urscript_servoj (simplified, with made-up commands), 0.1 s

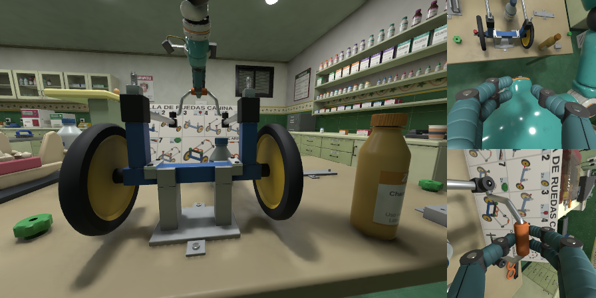R joints 121 34 -82 67 -111 70 -114, 696 -4 1189, 75 1 -66, 66 -2 75, 15, tips 0 -15 145, 12 16 146, -12 17 146. L joints 134 65 -29 121 -45 101 13, 182 81 1334, 33 -39 -86, -22 -92 33, 26, tips 0 22 145, 12 -21 146, -12 -21 146. Torso joints 467. Base. Head -8 9. Camera 199 -13 1076, 98 -14 -15, -14 -99 0
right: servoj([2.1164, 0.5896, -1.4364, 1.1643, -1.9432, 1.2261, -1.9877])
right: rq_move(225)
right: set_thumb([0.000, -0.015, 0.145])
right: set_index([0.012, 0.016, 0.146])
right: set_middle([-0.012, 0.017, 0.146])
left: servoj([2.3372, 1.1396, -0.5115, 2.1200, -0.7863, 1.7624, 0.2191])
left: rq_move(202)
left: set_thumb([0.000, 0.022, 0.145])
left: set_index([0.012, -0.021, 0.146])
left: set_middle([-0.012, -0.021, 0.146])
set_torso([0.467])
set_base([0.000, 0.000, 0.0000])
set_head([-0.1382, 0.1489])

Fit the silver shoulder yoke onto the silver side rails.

right: servoj([2.1116, 0.5922, -1.4392, 1.1766, -1.9485, 1.2243, -1.9763])
right: rq_move(254)
right: set_thumb([0.000, 0.005, 0.136])
right: set_index([0.012, -0.001, 0.139])
right: set_middle([-0.012, 0.001, 0.139])
left: rq_move(201)
left: set_thumb([0.000, 0.023, 0.145])
set_base([0.000, 0.000, 0.0001])
